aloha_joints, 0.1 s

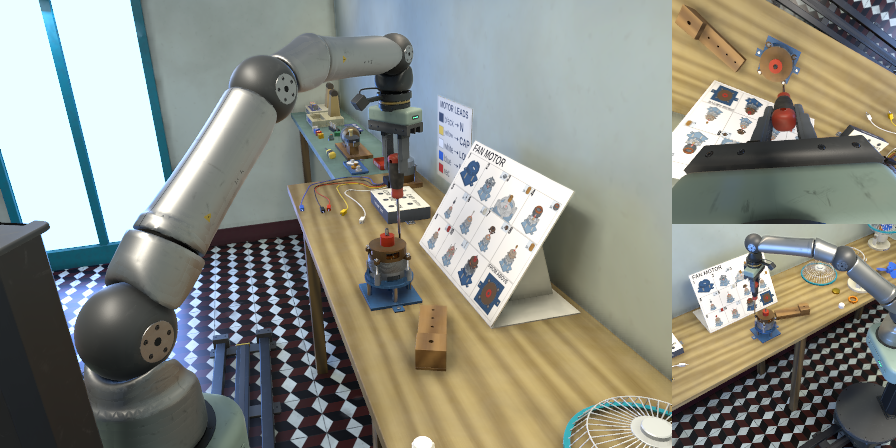R joints 17 46 -8 48 6 86 12, 658 -234 284, 0 0 -100, 58 81 0, 29. Torso joints 507. Base. Camera -439 -409 610, 89 25 -38, 25 -97 -7
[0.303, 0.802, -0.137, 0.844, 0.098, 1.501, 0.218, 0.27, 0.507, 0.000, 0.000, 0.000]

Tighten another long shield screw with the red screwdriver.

[0.341, 0.795, -0.049, 0.850, 0.035, 1.496, -0.229, 0.19, 0.507, 0.000, 0.000, 0.000]
